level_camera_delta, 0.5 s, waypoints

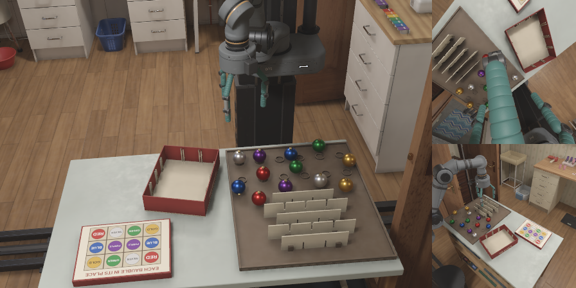R 30 820 1237, 0 100 0, -100 0 -7, 128. Base. Camera 1164, -3 61 79, 100 4 0

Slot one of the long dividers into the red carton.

R500520500
